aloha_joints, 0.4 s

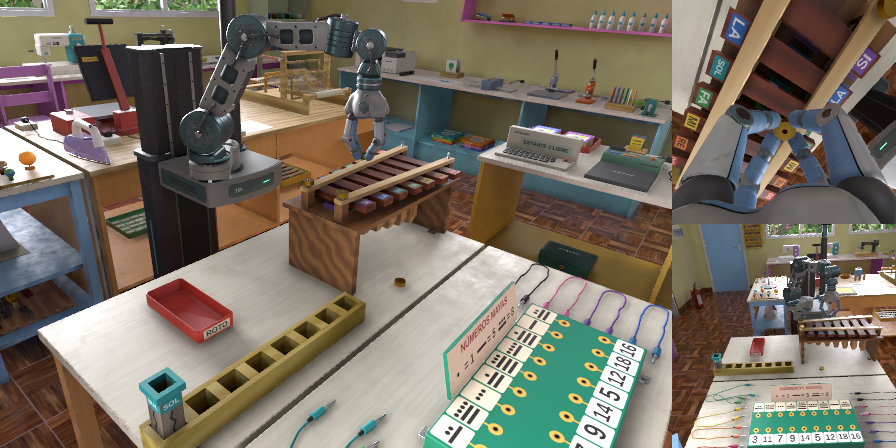R joints 43 -76 20 77 2 82 -135, 531 107 288, 0 0 -100, -97 24 0, 21, tips 0 -19 158, 20 0 157, 0 21 157, -20 0 156. Torso joints 567. Base. Camera 1201 -846 642, -56 71 -44, 77 64 5
[0.757, -1.330, 0.355, 1.347, 0.037, 1.437, -2.359, 0.13, 0.000, -0.019, 0.158, 0.020, 0.000, 0.157, 0.000, 0.021, 0.157, -0.020, 0.000, 0.156, 0.567, 0.000, 0.000, 0.000]

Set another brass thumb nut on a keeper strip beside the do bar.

[0.544, -1.304, 0.431, 1.245, -0.012, 1.471, -2.365, 0.04, 0.000, -0.002, 0.149, -0.004, 0.000, 0.144, 0.001, -0.004, 0.143, 0.002, 0.000, 0.145, 0.567, 0.000, 0.000, 0.000]
